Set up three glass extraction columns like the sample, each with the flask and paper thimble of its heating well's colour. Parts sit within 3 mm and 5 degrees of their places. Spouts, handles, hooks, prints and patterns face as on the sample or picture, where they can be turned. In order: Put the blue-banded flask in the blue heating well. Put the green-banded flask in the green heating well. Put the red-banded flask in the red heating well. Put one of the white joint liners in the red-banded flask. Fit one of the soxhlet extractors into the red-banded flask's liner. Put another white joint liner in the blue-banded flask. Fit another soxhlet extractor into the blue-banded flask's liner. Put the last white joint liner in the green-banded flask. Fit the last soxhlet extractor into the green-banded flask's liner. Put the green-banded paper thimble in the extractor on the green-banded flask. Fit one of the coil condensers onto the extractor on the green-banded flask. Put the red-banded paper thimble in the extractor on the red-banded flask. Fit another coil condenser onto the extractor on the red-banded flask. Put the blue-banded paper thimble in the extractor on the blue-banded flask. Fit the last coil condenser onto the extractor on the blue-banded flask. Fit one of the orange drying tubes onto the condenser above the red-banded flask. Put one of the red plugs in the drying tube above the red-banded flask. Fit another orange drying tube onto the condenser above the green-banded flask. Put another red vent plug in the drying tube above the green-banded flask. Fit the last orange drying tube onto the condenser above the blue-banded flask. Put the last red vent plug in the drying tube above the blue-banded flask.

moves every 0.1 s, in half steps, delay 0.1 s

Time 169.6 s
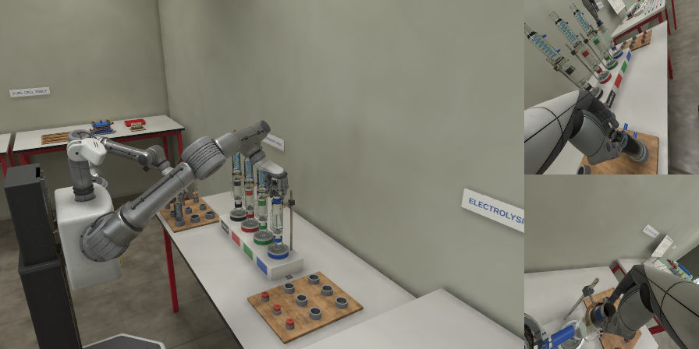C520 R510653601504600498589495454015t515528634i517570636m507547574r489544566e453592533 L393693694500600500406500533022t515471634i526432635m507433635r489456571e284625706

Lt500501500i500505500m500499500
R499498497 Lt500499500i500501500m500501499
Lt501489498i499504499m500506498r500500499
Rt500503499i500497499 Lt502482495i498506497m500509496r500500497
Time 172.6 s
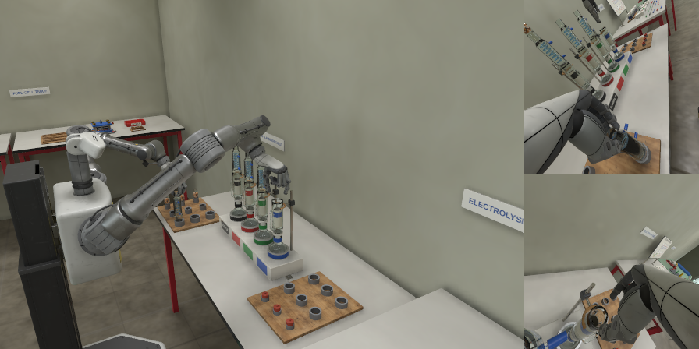C520 R510646601504600498589495455032t513517634i517584636m507547580r489543571e453586533 L393685694500600500406500533016t515468634i526436635m507436635r488453560e284620706

R499458497e502464505 L499456497t501477492i498511496m499512494e505460503
R499460497e502464505 L499460497t501475492e505462503
R499462497e502466505 L499460497t501474491i498512495m500513494e505462503
R499462497e504466506 L499460497t501474491e505462503
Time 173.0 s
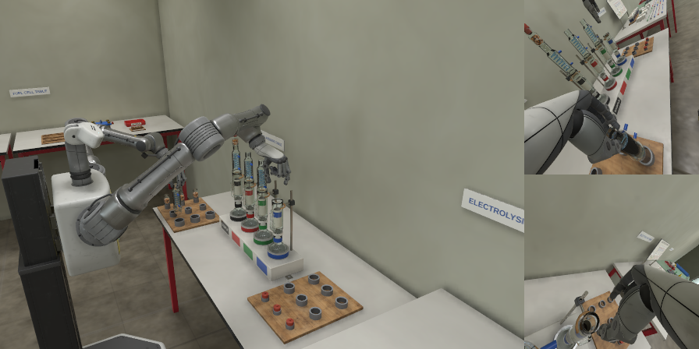C520 R510636601504600498589496454032t513517634i517584636m507547580r489543571e452577533 L393675694500600500406500533015t516468634i526436635m506436635r488453560e284611706

R499466497e505466504 L499466497t501474491e505462504
R499478497e505474504 L499478497t501474491e506470505
Lt501474491i497511496
Lt501474491
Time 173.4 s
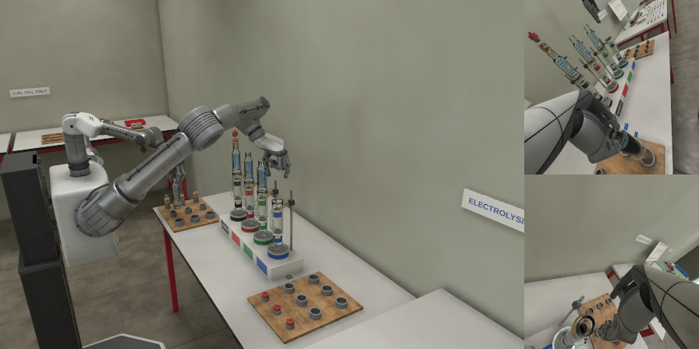C520 R510631601504600498589496455032t513517634i517584636m507547580r489543571e453570533 L393670694500600500406500533015t516468634i526436635m507436635r488453560e284603706

Lt501474491
Lt501474491
Lt501474491
R498498495 L503494493t501474491
